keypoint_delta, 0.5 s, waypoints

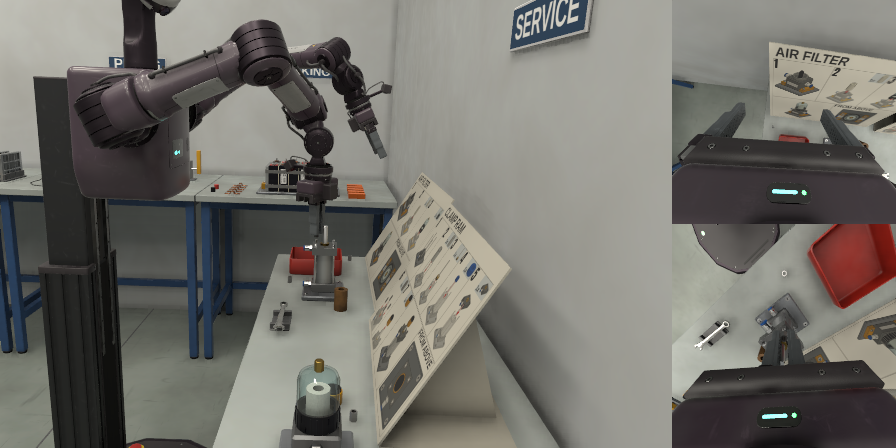R -35 308 1238, 0 100 0, 52 0 85, 9. L 124 139 1471, 45 89 2, 4 0 -100, 110. Base. Camera 462, 1 23 97, 100 -4 0

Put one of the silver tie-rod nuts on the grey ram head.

R500511500503501509497501490 L500500500500500500500500500 B500500500
